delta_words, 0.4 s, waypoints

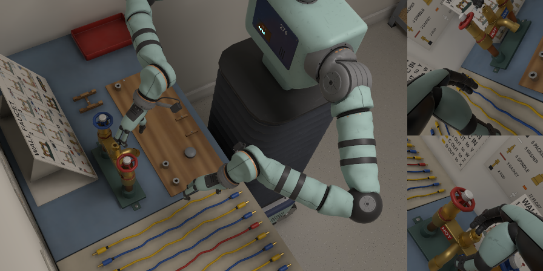R -79 1258 735, -1 100 -1, -73 -1 -68, 48, tips 12 9 104, 20 70 105, 5 70 105. L 120 1305 595, 0 100 1, 98 0 18, 71, tips 13 2 105, 20 -81 105, 5 -81 105. Base. Camera 1458, 8 86 51, 100 -9 0

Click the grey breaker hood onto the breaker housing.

R right 122 down 87 away 44 tipaway 1 ccw 25 open 1t500499500i500500500m500501500 L right 0 tipaway 0 open 1i500500500m500501500 B500500500
